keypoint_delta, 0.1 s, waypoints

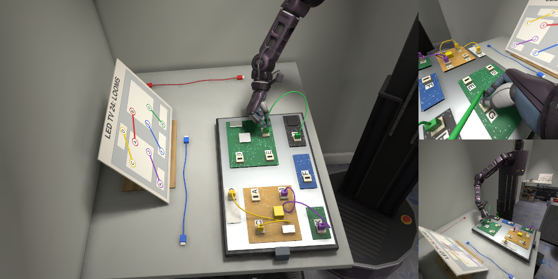R 133 939 809, 44 78 -44, -82 14 -56, 0, tips 13 33 105, 14 44 106, 5 38 52, -8 36 47, -18 35 43. Base. Camera 1040, -5 78 63, 100 6 0

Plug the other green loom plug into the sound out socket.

R509494490486516519485516520t502521492i503479491m500499501r500499500l501499501 B500500500
